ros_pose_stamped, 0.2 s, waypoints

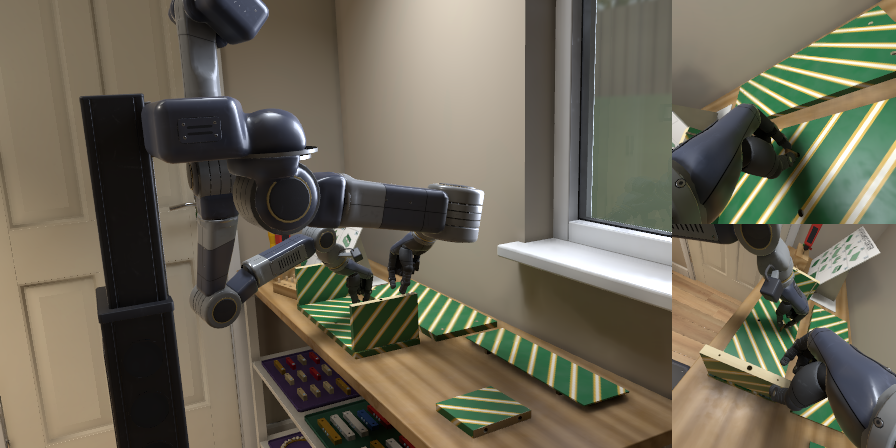R 469 157 911, -22 -2 -97, 4 100 -3, 19, tips 15 23 124, 16 70 125, 6 43 74, -10 40 66, -22 39 60. L 459 343 810, 3 0 -100, -94 -34 -2, 0, tips 15 -36 124, 16 -54 126, 6 -44 67, -10 -42 59, -22 -41 54. Base. Camera -159 -1018 1330, 37 91 -20, 92 -39 -6
right_pose: {position: {x: 0.4690, y: 0.1565, z: 0.9105}, orientation: {x: -0.024, y: -0.993, z: 0.014, w: 0.113}}
right_gripper: {position: 0.0190}
right_thumb: {thumb_x: 0.0152, thumb_y: 0.0228, thumb_z: 0.1244}
right_index: {index_x: 0.0155, index_y: 0.0704, index_z: 0.1252}
right_middle: {middle_x: 0.0064, middle_y: 0.0431, middle_z: 0.0742}
right_ring: {ring_x: -0.0101, ring_y: 0.0402, ring_z: 0.0660}
right_little: {little_x: -0.0215, little_y: 0.0392, little_z: 0.0596}
left_pose: {position: {x: 0.4585, y: 0.3431, z: 0.8102}, orientation: {x: -0.819, y: 0.573, z: -0.011, w: 0.006}}
left_gripper: {position: 0.0000}
left_thumb: {thumb_x: 0.0148, thumb_y: -0.0357, thumb_z: 0.1243}
left_index: {index_x: 0.0162, index_y: -0.0542, index_z: 0.1257}
left_middle: {middle_x: 0.0064, middle_y: -0.0443, middle_z: 0.0671}
left_ring: {ring_x: -0.0098, ring_y: -0.0417, ring_z: 0.0595}
left_little: {little_x: -0.0217, little_y: -0.0408, little_z: 0.0540}
base: {forward: 0.0000, left: 0.0000, turn_left: 0.000}

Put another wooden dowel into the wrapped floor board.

right_pose: {position: {x: 0.4691, y: 0.1567, z: 0.9105}, orientation: {x: -0.024, y: -0.993, z: 0.014, w: 0.113}}
right_gripper: {position: 0.0187}
right_thumb: {thumb_x: 0.0150, thumb_y: 0.0226, thumb_z: 0.1244}
right_index: {index_x: 0.0152, index_y: 0.0700, index_z: 0.1249}
right_middle: {middle_x: 0.0063, middle_y: 0.0435, middle_z: 0.0736}
right_ring: {ring_x: -0.0101, ring_y: 0.0403, ring_z: 0.0659}
right_little: {little_x: -0.0212, little_y: 0.0392, little_z: 0.0596}
left_pose: {position: {x: 0.4577, y: 0.3429, z: 0.8075}, orientation: {x: -0.819, y: 0.573, z: -0.012, w: 0.006}}
left_thumb: {thumb_x: 0.0158, thumb_y: -0.0417, thumb_z: 0.1225}
left_index: {index_x: 0.0172, index_y: -0.0478, index_z: 0.1236}
left_middle: {middle_x: 0.0064, middle_y: -0.0443, middle_z: 0.0672}
left_ring: {ring_x: -0.0099, ring_y: -0.0417, ring_z: 0.0589}
left_little: {little_x: -0.0214, little_y: -0.0408, little_z: 0.0541}
base: {forward: 0.0000, left: 0.0002, turn_left: 0.000}
